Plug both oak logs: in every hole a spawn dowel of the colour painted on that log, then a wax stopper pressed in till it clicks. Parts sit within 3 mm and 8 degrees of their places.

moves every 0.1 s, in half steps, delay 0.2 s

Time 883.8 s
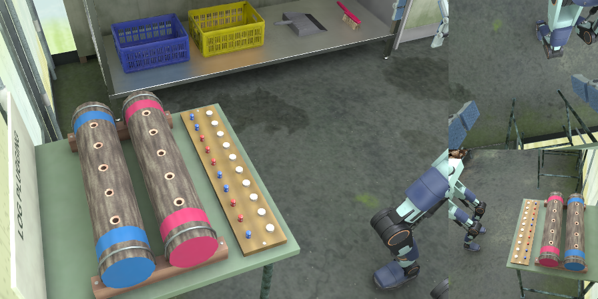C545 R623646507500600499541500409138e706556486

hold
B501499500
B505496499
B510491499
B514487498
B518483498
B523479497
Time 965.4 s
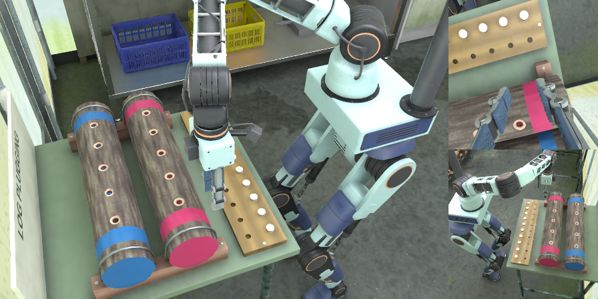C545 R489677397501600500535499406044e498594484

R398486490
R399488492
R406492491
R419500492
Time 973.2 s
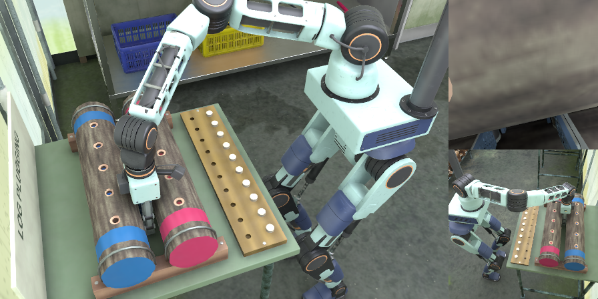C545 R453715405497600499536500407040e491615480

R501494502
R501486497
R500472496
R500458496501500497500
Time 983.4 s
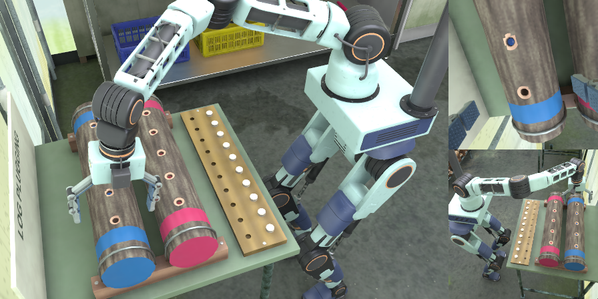C545 R443682385482598493591519536138e494605469

R496514500
R495526498501500497500
R493540499
R492546497501500497500
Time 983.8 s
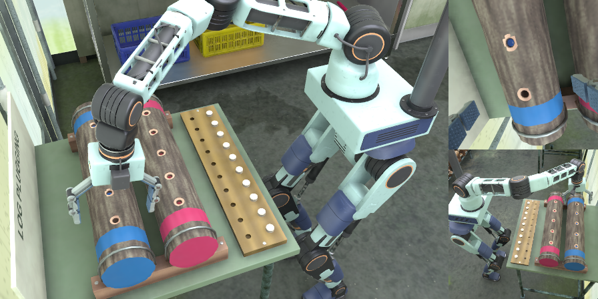C545 R442685385483598494592518536138e493607468

R492550497
R491552495
R490552498
R490550498500500500500e493542494
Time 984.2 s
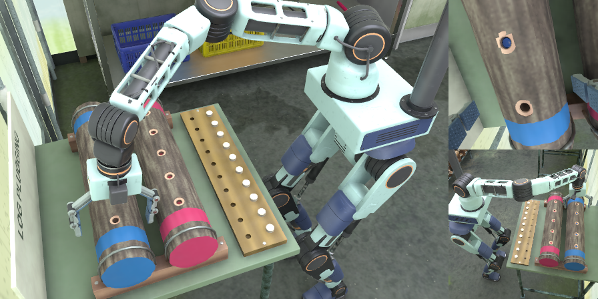C545 R441696385484599494592517536138e492613466

R492546497e494550500
R492542497499500503500e495538498
R492536497498500505500
R490532496497500508500
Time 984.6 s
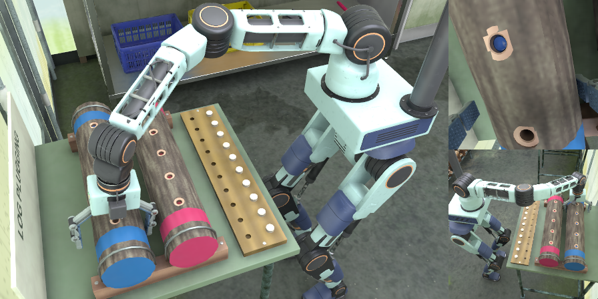C545 R439707384484599494592517536138e491622465

R488526496496500510500e499500507
R488518496495500513500e499488507
R490506496495500513500e501478508
R492502497495500513500e501476508
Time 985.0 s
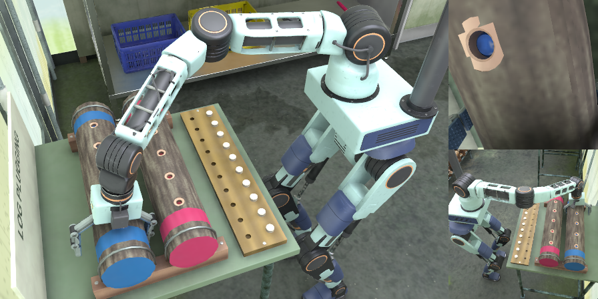C545 R436712383477597491590525535138e491623466

R493496499495500515500
R495494498493500516500
R493492499492500518500
R495492498493500516500
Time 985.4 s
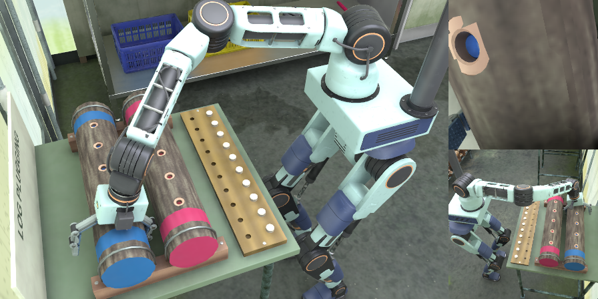C545 R435712383466593487587536534138e491618468

hold
R500498500499500503500
hold
hold
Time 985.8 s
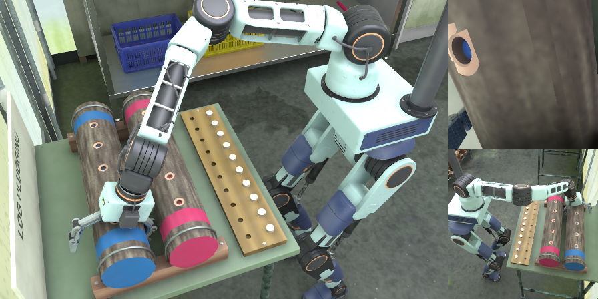C545 R434711382459590484584544532138e491616470

R497494499497500508500
R497490497495500515500
R497488499492500518500
R499486498491500521500
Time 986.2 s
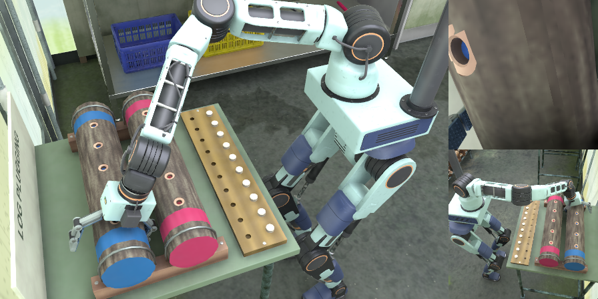C545 R434710382454587483581549532138e491614471

R500486500493500520500
R500488500493500520500
R499490503493500520500
R501490502492500518500
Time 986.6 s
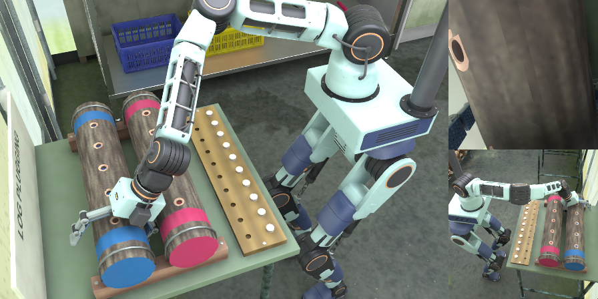C545 R434707382441578478572563528138e492611474

R502490499493500516500
R500494500496500512500
hold
R500500500
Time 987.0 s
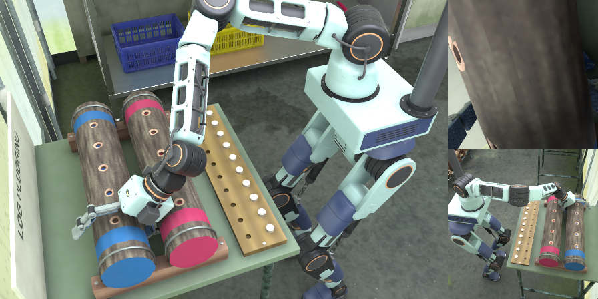C545 R434705382432569474564572525138e492612476

R500498500500500500500
hold
R500500500
hold
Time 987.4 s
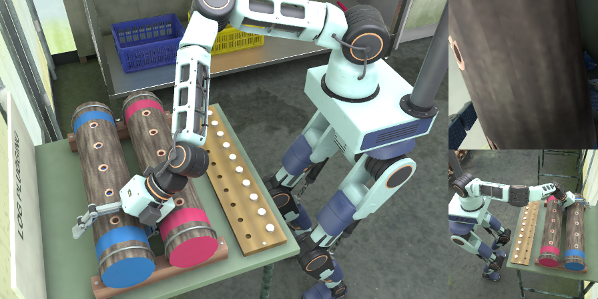C545 R434705382432569474564573525138e492612476

R499500503
R497500508
R496500510
R496500510
R497500508
R499502507501500497500
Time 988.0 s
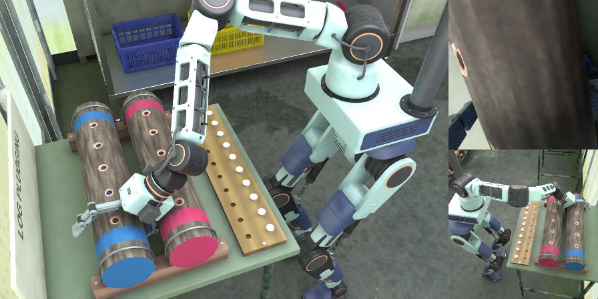C545 R433705384432569474564573525138e492612478

R499504507501500493500
R498506505502500490500
R496508506504500490500
R498508505505500487500
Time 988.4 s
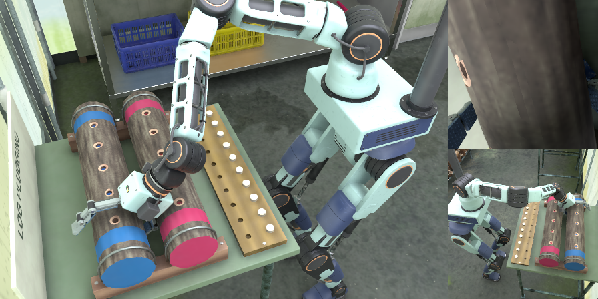C545 R433705385434571475566570526138e492611478

R498508505505500487500
R499506503504500490500
hold
R500500500501500497500
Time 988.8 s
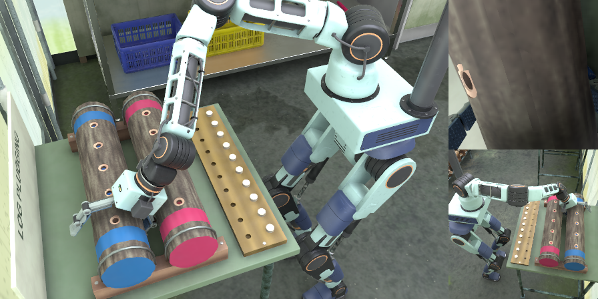C545 R432707386441578478572563528138e492610477

R500500500
hold
hold
R499504503502500495500
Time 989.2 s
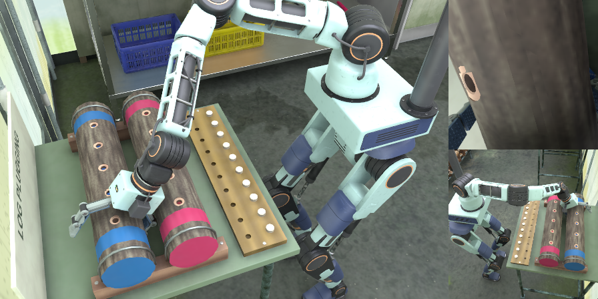C545 R432707386443579478574561528138e492610477

R497508503504500490500
R497508503504500488500e501498491
R500508504504500488500
R500508506505500487500
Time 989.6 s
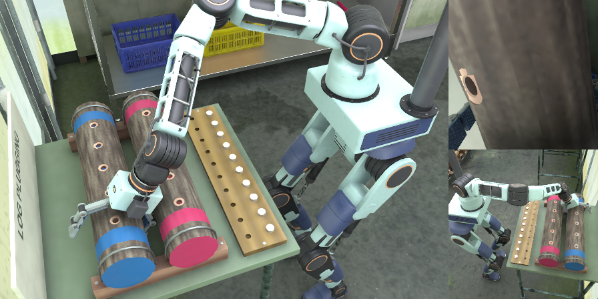C545 R431708387447582480577557530138e492610476

R500508506505500487500
R500508506505500487500
R500508506504500488500
R501504502501500493500
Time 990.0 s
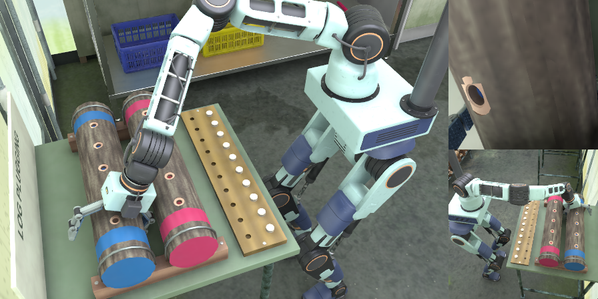C545 R432710388455588483582548532138e492612475

R500500500501500497500
R500500500
hold
hold
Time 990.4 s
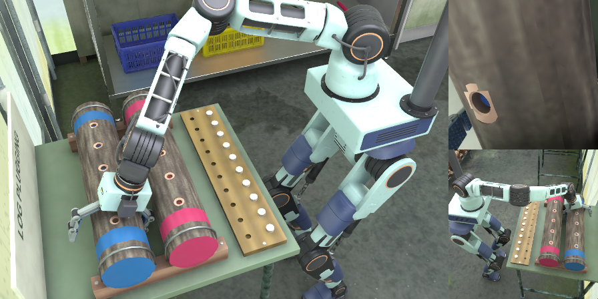C545 R432711389459590484584544532138e492613474

R499502503502500495500
R500506506504500490500
R503508507505500487500
R503506507505500487500
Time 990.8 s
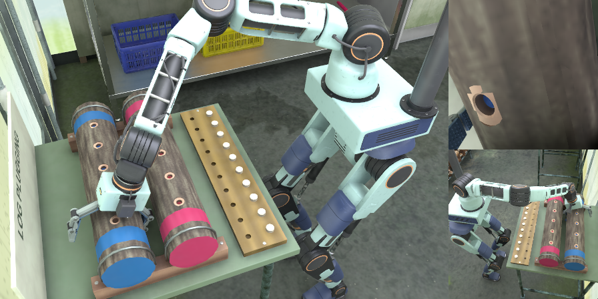C545 R432711389463592486586540533138e491614474

R503504507504500488500
R503504507504500488500
R503502507504500490500
R503500507504500490500
